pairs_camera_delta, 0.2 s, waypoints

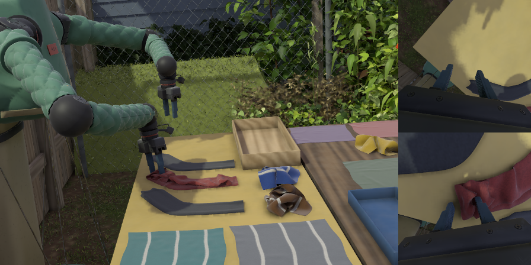R -155 139 1983, 19 97 14, 65 -2 -76, 46. L -121 -80 2315, 7 96 28, 61 18 -77, 50. Base. Camera 679, -8 -96 -27

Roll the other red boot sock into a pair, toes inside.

R: position x=+2 y=+3 z=-1 rotation rx=+0.0 ry=-0.1 rz=+0.0 | L: position x=+0 y=+0 z=+0
